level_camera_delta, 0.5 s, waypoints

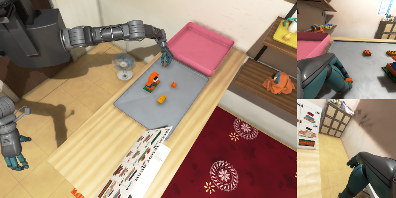R -469 770 220, 0 100 0, 21 0 -98, 96, tips 15 -12 123, 21 106 124, 4 106 125, -13 107 122. L 180 982 966, -23 81 -54, -92 0 38, 3, tips 16 -32 125, 16 -58 126, 6 -44 67, -10 -40 59. Base. Camera 1781, 5 83 55, 100 -5 0

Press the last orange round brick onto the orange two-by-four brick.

R499500500 L496483496550501478497t500488496i501511496m500499496r500499498
